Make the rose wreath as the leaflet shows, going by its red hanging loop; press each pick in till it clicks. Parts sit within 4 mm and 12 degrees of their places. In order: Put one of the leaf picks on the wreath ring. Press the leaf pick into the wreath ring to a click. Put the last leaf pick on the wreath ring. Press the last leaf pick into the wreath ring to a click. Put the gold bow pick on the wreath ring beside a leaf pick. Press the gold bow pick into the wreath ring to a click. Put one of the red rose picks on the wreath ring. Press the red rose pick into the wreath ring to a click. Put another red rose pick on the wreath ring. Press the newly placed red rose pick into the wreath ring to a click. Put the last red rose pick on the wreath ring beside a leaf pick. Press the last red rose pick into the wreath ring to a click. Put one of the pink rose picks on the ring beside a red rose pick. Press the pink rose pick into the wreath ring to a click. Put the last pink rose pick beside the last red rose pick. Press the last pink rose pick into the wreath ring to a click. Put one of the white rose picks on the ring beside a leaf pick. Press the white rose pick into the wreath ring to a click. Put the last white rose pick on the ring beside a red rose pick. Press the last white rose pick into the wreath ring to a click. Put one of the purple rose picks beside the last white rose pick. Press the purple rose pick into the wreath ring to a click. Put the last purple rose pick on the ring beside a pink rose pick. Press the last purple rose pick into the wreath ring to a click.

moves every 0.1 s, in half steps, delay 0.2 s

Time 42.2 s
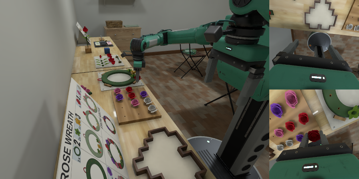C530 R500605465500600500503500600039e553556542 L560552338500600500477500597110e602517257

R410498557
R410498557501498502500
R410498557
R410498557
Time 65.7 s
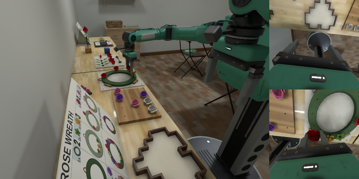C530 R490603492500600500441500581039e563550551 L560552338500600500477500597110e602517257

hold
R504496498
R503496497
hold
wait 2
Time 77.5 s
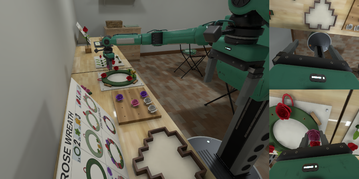C530 R447618530500600500441500581039e541556530 L560552338500600500477500597110e602517257

R502510499
hold
hold
hold
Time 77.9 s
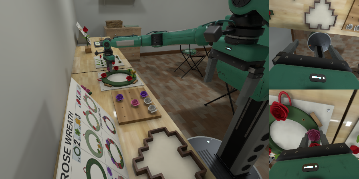C530 R447622530500600500441500581039e541558529 L560552338500600500477500597110e602517257

R502496499500500500510
R502496499500500500509
hold
R504498498
R504482498e496486500
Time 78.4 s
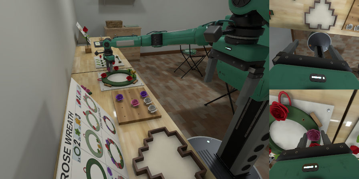C530 R447622530500600500441500581048e540558529 L560552338500600500477500597110e602517257

R504452498
R502442499
R502462499
R501486497
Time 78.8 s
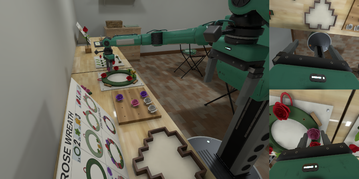C530 R447616530500600500441500581048e541554531 L560552338500600500477500597110e602517257

hold
hold
R504496498500500500460
R504496498500500500460
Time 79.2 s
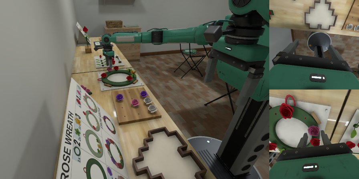C530 R447613530500600500441500581048e541554531 L560552338500600500477500597110e602517257

R502496499501500502460
R502496499501500502476
hold
hold
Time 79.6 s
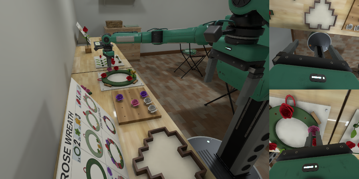C530 R447613530500600500441500581000e541554531 L560552338500600500477500597110e602517257

R504500498
R504508498
R502516499
R502522499
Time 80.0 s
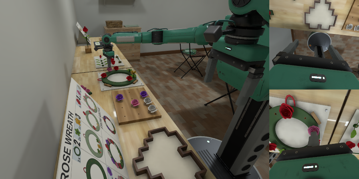C530 R447614530500600500441500581000e541554531 L560552338500600500477500597110e602517257

R502530499
R502532499
hold
hold
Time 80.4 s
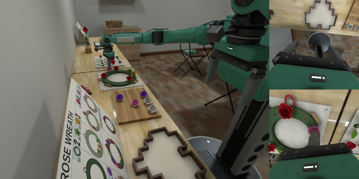C530 R447615530499600500441499581000e541555530 L561552337500600500477500597110e602517257

hold
R503502501
R505476496499500498540
R518454467499502498540
R536444435500502500540
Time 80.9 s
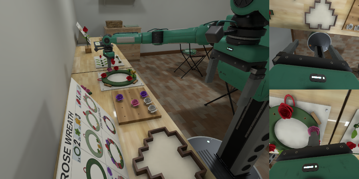C530 R447614530500600500441499581000e541554531 L560552338500600500477500597110e602517257

R548464414500500500533
R552488403e520500519
R550500398
R550500398498502501500
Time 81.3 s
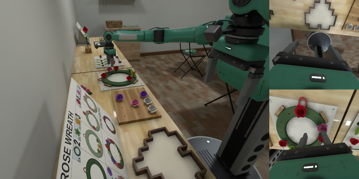C530 R455606516500600501441499581054e546553537 L561552338500600500477500597110e602517257

R551502397
R551500397
R551500397
R551502397e485510483
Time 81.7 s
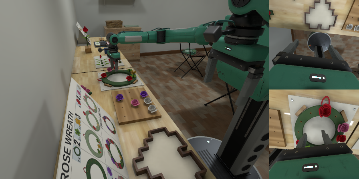C530 R465607494499600500442499582054e548555538 L560552338500600500477500597110e602517257

R551502397e481510478
R551500397499502498500e476512472
R552502399
R550502400
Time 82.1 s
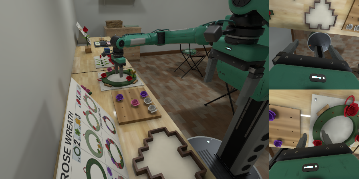C530 R476608472499600500442499582054e545557534 L560552338500600500477500597110e602517257

R550502400
R550502400
R552502399
R552502399e467518443
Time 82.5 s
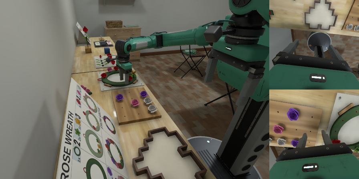C530 R485608453500600500443500582054e540560528 L560552338500600500477500597110e602517257

R550502400500502500500e464512437
R549500405e467516434
R543500421
R531500444
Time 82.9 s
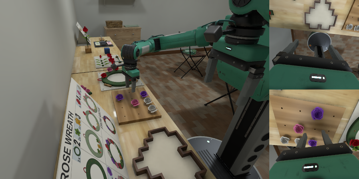C530 R497609429500600501444499583054e531565513 L560552338500600500477500597110e602517257

R517500470
hold
hold
hold
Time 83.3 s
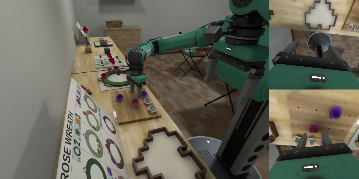C530 R502609418500600501444499583054e529567507 L560552338500600500477500597110e602517257

hold
hold
R501500502
R500500504
hold
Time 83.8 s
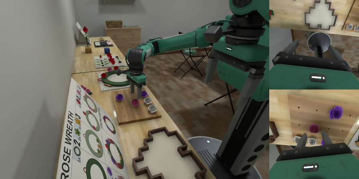C530 R502610418500600500444500583054e529567507 L560552338500600500477500597110e602517257

hold
R502498499
R502502499
R502522499
R500546500
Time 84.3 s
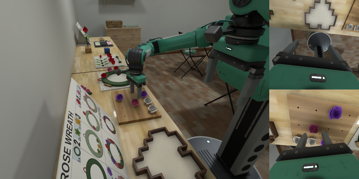C530 R502610419500600500444500583054e529567507 L560552338500600500477500597110e602517257

R501556502
R501552502
R503536501
R503520501
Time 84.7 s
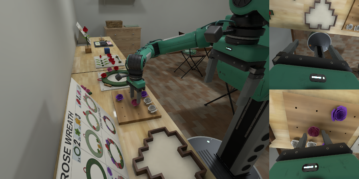C530 R502619419500600500444500583054e531572507 L560552338500600500477500597110e602517257

hold
hold
R500498500500500500481
hold
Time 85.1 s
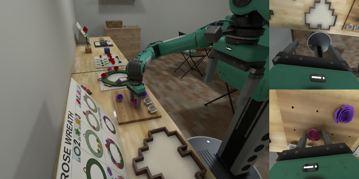C530 R502624419500600500444500583054e532573507 L560552338500600500477500597110e602517257

hold
hold
hold
hold
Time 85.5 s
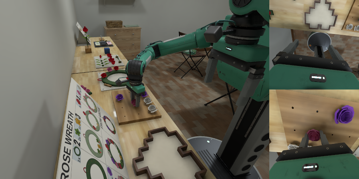C530 R502624419500600500444500583039e532573507 L560552338500600500477500597110e602517257

R503472501
R502442504
R495418518e490460511
R490412535
R478430563
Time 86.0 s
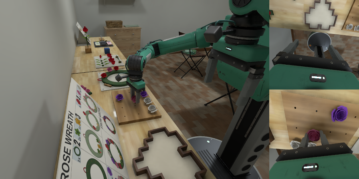C530 R502616419500600500443500583039e531571507 L560552338500600500477500597110e602517257

R470454587500498500500
R465478600
R464490603
R463498605
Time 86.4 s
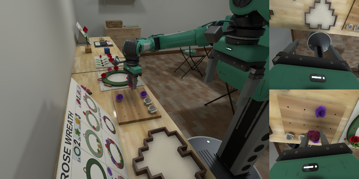C530 R495602437500600500443500582039e535561520 L560552338500600500477500597110e602517257

R462498604500498500500
R464498603e537480551
R464498603e534478544
R462498604e530482537
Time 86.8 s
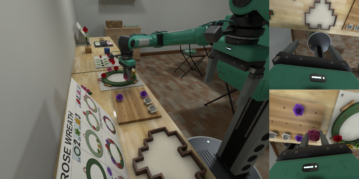C530 R487602459500600500442500581039e543557533 L560552338500600500477500597110e602517257

R465498600501498502500e528486531
R472498581e522490523
R480498558e513492514
R492498530
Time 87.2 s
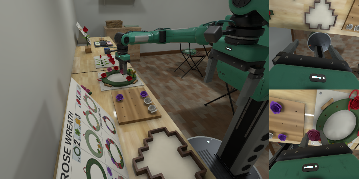C530 R479602480500600499441500581039e550554540 L560552338500600500477500597110e602517257

hold
hold
hold
R502498499
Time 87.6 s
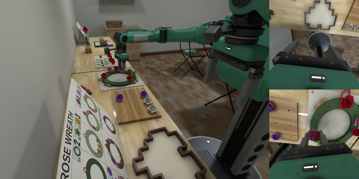C530 R478602484499600500441500581039e551553542 L560552338500600500477500597110e602517257

hold
R501498497
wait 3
R502532499
R502566499
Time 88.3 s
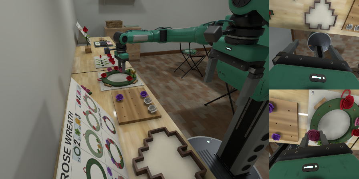C530 R477603484499600500441500581039e551553541 L560552338500600500477500597110e602517257

R502570499
R500552500500500500500
R502534499
R502524499
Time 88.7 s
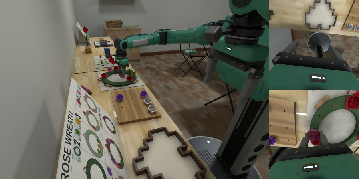C530 R477613484500600500441500581039e552557541 L560552338500600500477500597110e602517257

R502520499
R502518499
R502512499
hold
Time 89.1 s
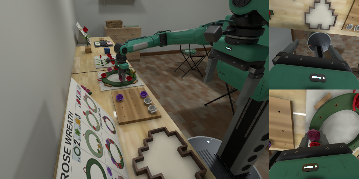C530 R477621483500600500441500581039e552559540 L560552338500600500477500597110e602517257

hold
R503496501500500500510
R501496502500500500509
hold
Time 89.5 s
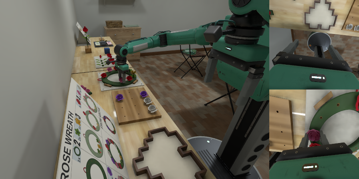C530 R477622483500600500441500581040e552560540 L560552338500600500477500597110e602517257

R502498499
R502494499
R502468499
R502446499
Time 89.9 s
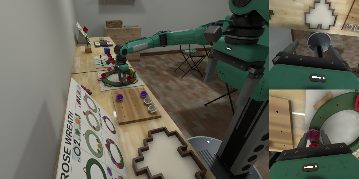C530 R477622484500600500441500581048e552560540 L560552338500600500477500597110e602517257

R504454498
R505478497
R504492498
hold
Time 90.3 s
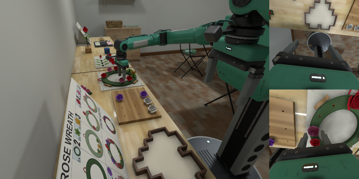C530 R477614484500600500441500581048e552557541 L560552338500600500477500597110e602517257

R502496499500500500460
R502496499500500500460
R502498499500500500460
R502498499500500500474
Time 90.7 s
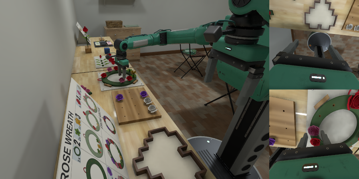C530 R478613483500600500441500581037e552557541 L560552338500600500477500597110e602517257

hold
hold
R502500499
R502508499
R503518501
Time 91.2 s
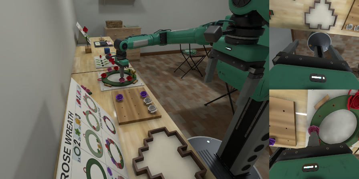C530 R477613483500600500441500581000e552557541 L560552338500600500477500597110e602517257

R503524501
R503530501
R503532501
hold
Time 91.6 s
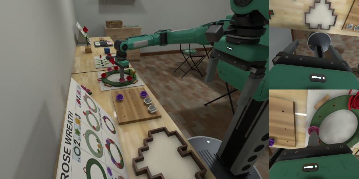C530 R477615483499600500441500581000e552558541 L561552338500600500477500597110e602517257

hold
hold
R503504501500502500500
R505480496500506500540e496488500
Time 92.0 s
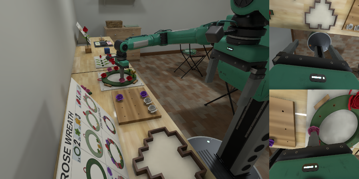C530 R477615483499600500441500581000e551558540 L561552337500600500477500597110e602517257

R522458472500514500540
R543446445500522500540
R558466425500524500531
R562490414500524500500
